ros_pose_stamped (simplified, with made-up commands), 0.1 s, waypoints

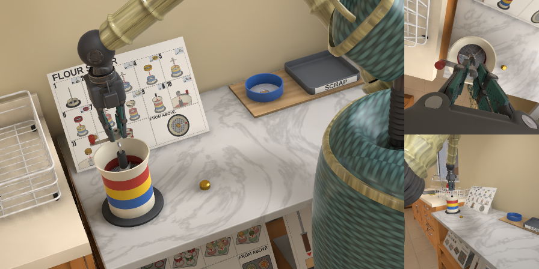R 781 -26 259, 0 -1 -100, -55 -84 0, 19. Camera -258 927 1208, 51 -63 -58, -82 -56 -11
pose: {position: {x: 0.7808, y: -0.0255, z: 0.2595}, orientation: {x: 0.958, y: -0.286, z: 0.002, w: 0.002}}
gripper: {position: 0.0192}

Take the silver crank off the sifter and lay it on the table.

pose: {position: {x: 0.7005, y: -0.0319, z: 0.2595}, orientation: {x: 0.959, y: -0.284, z: 0.004, w: 0.001}}
gripper: {position: 0.0148}
